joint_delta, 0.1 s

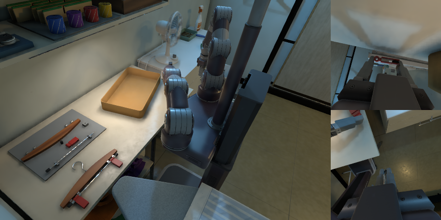R joints 62 14 21 113 -1 31 -56, 214 -484 952, 0 -1 -100, -9 -100 1, 8. L joints -55 73 19 36 87 20 78, 406 -436 858, 15 -79 -59, 98 18 0, 64. Torso joints 701. Base. Camera -137 708 1678, 33 -66 -67, -85 -51 8

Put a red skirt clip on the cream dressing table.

R500500500500500500500492 L502516508480512501486490 B500500500
